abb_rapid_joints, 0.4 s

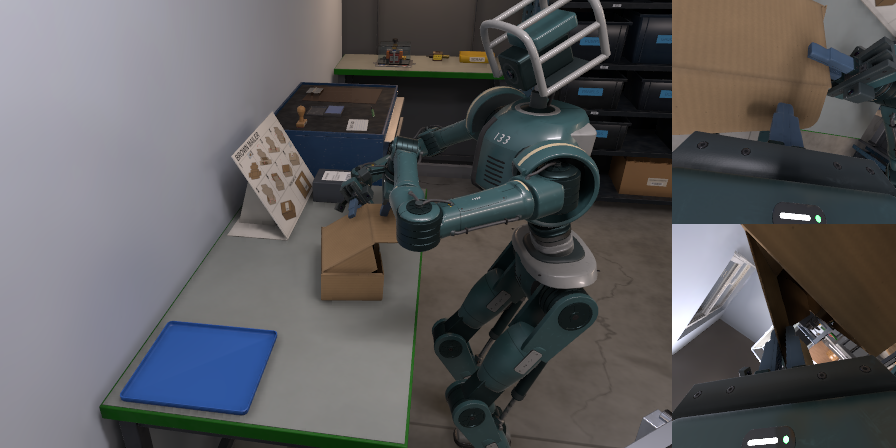R joints 39 52 -59 98 -31 42 -152, 454 -84 135, 14 98 -11, -55 -1 -84, 8. L joints 84 22 -82 117 -105 80 -87, 376 -36 176, 18 -31 -93, -5 -95 31, 0. Torso joints 386. Base. Camera 502 1295 863, 0 -88 -48, -100 1 -1
T_ROB_R: MoveAbsJ [38.5,52.0,-58.5,97.9,-31.4,42.3,-151.8], vmax, fine, tool0;
T_ROB_R: g_MoveTo 7.7;
T_ROB_L: MoveAbsJ [83.8,22.1,-82.2,117.3,-104.6,80.0,-86.5], vmax, fine, tool0;
T_ROB_L: g_MoveTo 0.0;
Set_torso [386.0];
Set_base [0.0,0.0,0.0];

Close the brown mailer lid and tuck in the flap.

T_ROB_R: MoveAbsJ [38.2,51.8,-57.7,97.2,-30.3,42.8,-152.0], vmax, fine, tool0;
T_ROB_R: g_MoveTo 5.3;
T_ROB_L: MoveAbsJ [79.6,22.4,-86.1,114.6,-109.2,76.2,-89.1], vmax, fine, tool0;
Set_base [0.1,0.1,0.0];
